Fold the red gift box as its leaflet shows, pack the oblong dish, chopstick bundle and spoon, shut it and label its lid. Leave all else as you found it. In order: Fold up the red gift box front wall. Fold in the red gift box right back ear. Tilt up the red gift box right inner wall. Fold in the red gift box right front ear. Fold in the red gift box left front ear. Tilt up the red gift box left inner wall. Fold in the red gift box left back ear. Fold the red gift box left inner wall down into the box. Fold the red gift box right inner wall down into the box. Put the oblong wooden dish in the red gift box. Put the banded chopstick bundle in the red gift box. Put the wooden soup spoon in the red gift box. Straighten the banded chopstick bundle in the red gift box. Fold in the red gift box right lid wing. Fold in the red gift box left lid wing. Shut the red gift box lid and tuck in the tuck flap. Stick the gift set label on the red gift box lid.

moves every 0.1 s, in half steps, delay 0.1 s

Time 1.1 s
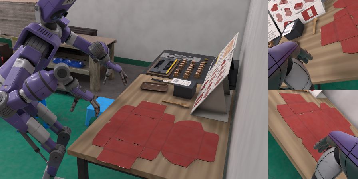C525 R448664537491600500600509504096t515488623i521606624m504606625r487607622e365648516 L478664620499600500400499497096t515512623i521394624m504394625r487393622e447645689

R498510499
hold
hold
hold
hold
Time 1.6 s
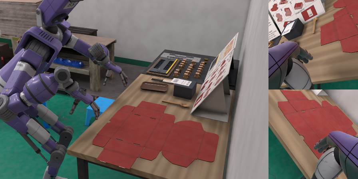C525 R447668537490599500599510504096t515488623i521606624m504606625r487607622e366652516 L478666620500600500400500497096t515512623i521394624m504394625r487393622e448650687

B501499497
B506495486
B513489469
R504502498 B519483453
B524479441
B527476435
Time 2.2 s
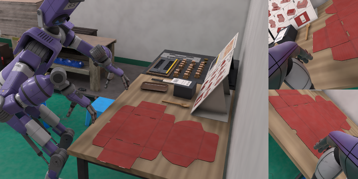C525 R445668527490599500599510495096t515488623i521606624m504606625r487607622e362652512 L482666607500600500400500505096t515512623i521394624m504394625r487393622e457650677

B528474429
B527475431
B524478439
B520482451
B514488465
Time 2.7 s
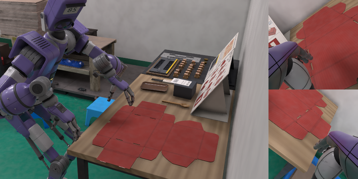C525 R433668497490599503595510471096t515488623i521606624m504606625r487607622e348652503 L488667565500600500404499529096t515512623i521394624m504394625r487393622e481650640

B507494482
hold
hold
hold
hold
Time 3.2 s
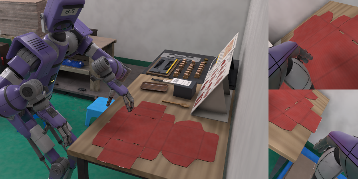C525 R428668490490599504593510465096t515488623i521606624m504606625r487607622e344652502 L487666555500600500406500535096t515512623i521394624m504394625r487393622e486650629

hold
hold
hold
Rm500498500
Ri498500500m500481499r500489501
Ri496500500m500456485r500458494
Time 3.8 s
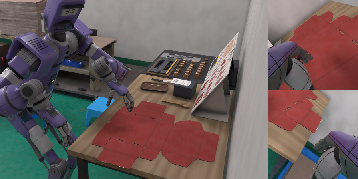C525 R428668490490599504593510465096t515488623i521606624m504604625r487606622e344652502 L487667555500600500406500535096t515512623i521394624m504394625r487393622e486650629

Ri495500500m502446462r502437467
Rm502461457r503452448
Ri498500500m502485471r502481459
Rm501496488r501497481
Rm500499494r500499493
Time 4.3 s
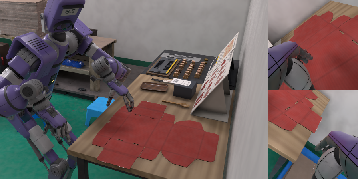C525 R428668490490599504593510465071t515488623i516604624m506544581r490540574e344652502 L487667555500600500406500535096t515512623i521394624m504394625r487393622e486650629

Ri500499500m500500496r500500495 Lm500501500r500501500
R526496505499496497500t500506502i500494502 L507500497500506500500t500496501i500505501m500505500r500505500
R565490514499488494500t500511501i500489501 L518502495500518500500
R593488525500482493500t500511501i500485498 L526504493500526500500t500496501i500505501m500505500r500505500
R601488535499480490500t500510499i500489495 L529504492500530500500t500495501m500501500r500503500
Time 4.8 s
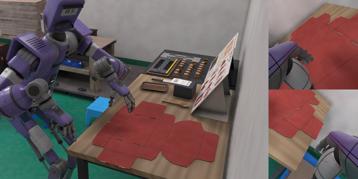C525 R434667491492600503595509469062t515494625i515598626m506544575r490540566e348650497 L489667554500600500409500541096t515509624i521399625m504398625r488398622e486649630

R593492544499480490500t500509495i500490488 L530502491498532499500t500488502i500506501m500502500
R578498556499480490500t500511489i501490485e563464455 L533502490498534499500t500497501i500501500r500501500
R571502567500480488500t501511484i500496493e565486470 L533502490500536500500t500493501i500504501m500504500
R568506575500480488500t499504491i500497495e574518489 L534504491499534502500t500504499i500498499m500501500
R565510583500480488500t500503493i500499497e582548506 L535504490499536502500
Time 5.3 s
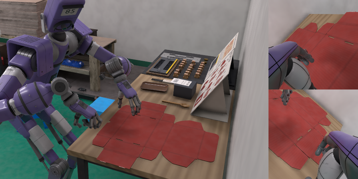C525 R457666504499600501599501486034t516513614i516579610m506544575r490540566e366639482 L497668551500600501425500566083t515501626i521403626m504401625r488401622e489646638

R558510588499482490500t499503500i500496498m500500499r500500499 L535504490500536500500
R547514590499482490500t500502498i500500499r500501500 L534506491498536499500
R535520592499482490500r500500501 L534506491498536499500
R527530591501482491500r500500501 L533506490497534501500
R523538589501482491500 L531504489497534501500
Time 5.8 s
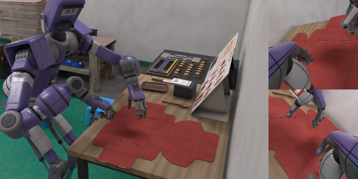C525 R472670529508600501600492505029t515516607i516578607m506544574r490540566e387654487 L507669548500600500454500589088t515504625i521402625m504402625r488401622e491643641

R519554581500486493500 L532506492500534500500
R515566572 L532508492500534500500
R509554551499498497500m500500501 L534510489500538500500
R503524521 L534512489498538499500
R499506504 L535512490498538499500
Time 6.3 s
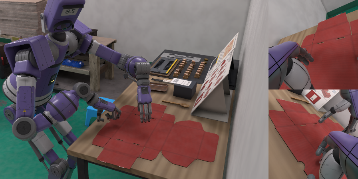C525 R476683546512599501598488513029t515516607i516578607m506544574r490540566e392667499 L515671546499600500482500598088t515504625i521402625m504402625r488401622e492640639

L533514490501538498500
L533516490501536498500
L527518491500530500500
L522518493500524500500
L518518495498520499500
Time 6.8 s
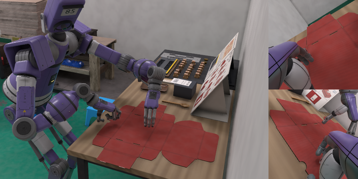C525 R476684547512599501598488513029t516516607i516578607m506544575r490540566e392667499 L524675543499600500517500599088t515504625i521402625m504402625r488401622e493637629

L509524497498512499500
L504528501501504498500
L500532500
L500534500
L500528500
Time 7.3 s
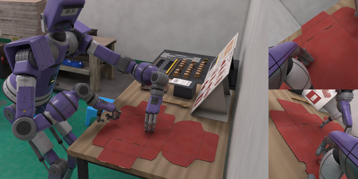C525 R476684547512599501598488513029t516516607i516578607m506544575r490540566e392667499 L526683543500600500525500597088t515504625i521402625m504402625r488401622e492637624

hold
hold
Lm499498501
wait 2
Lm499497502
Lt500500499
hold
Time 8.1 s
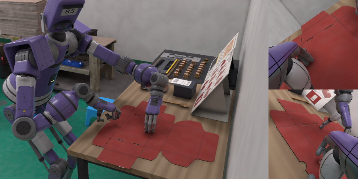C525 R476683547512599501598488513029t516516607i516578607m506544575r490540566e392667499 L526683542500600499525501597088t515505625i521402625m504403625r488401622e491638624

hold
Lt500499500m499496501
R504506498 L501520503
R506520499 L501522503
R507532500 L501526503t499499501
R511524498 Lm498495501
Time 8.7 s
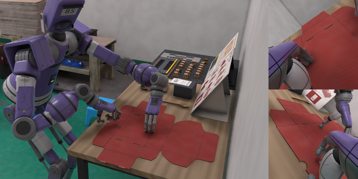C525 R477685547512599501598488513029t516516607i516578607m506544575r490540566e391667500 L526683542500600498525502597088t515506624i521402625m504403625r488401622e491638624

R515510495
R519508493
R517508492 Lt500498500
Lm499494501
hold
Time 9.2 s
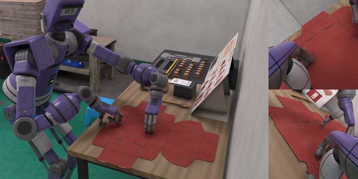C525 R479687546512599501598488513031t517515607i516578607m506544575r490540566e393668500 L526683542501600498525502597088t514505624i521402625m504403625r488401622e491638624

Lm499494501
Rt498502499 Lt501498501m499493501
R507508497502500497500
R504502498503500488500t498503499
R502494497503500478500t498503499
R501490498504500472500t498503499
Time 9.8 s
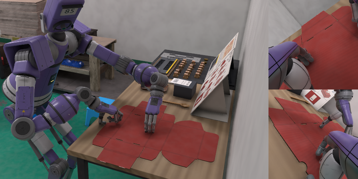C525 R479686547517599502598483513030t517515607i516578607m506544575r490540566e391668500 L526683542501600498525502597088t515505625i521402625m504402625r488401622e491638624

R501486498504500469500 Lm499492501
R499484497504500464500
R501484496505500463500
R505482496503498473500t498503498
R509476494501500484500 Lt501499500
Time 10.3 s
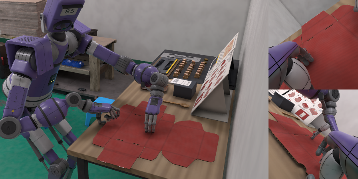C525 R479683547544590506589456512030t516516607i516578607m506544575r490540566e375668501 L526683542501600498525502597088t515504625i521402625m504402625r488401622e491638624

R516468494 Lt501500500m499492501
R519466493500500500500t501499500
R528460490500500507500t501498501
R538460486498500513500t501498501 Lm498494500
R549464484497500522500
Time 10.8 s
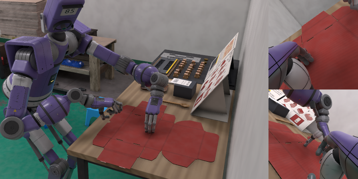C525 R483674545546588506588453512028t515518606i516578607m506544575r490540566e380667500 L526683542501600498525502597089t515505625i521402625m504401626r488401622e491638624

R554474480496500528500t501502500i500497500
R552486482498498529500t501504499m500500499r500500499
R548494481497500527500
R544504481498500518500t500501500i500499500
R543512482499500509500t500505499i501494498m500500498r500500498 Lm499494501
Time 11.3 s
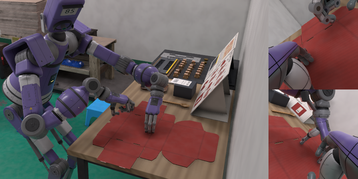C525 R495669540523597503596477513024t516520606i516575607m506544574r490540566e405662497 L526683542501600498525502597089t515505625i521402625m504401625r488401622e491638624

R540522483t500501500i500497500m500500501r500500501
R535528482t501502501i501496501m500500501r500500501 Lm499495501
R527532484499500497500t501501501i500496501
R519530489501500496500t501503500i501495500
R513528492501500491500t500504500i500495500
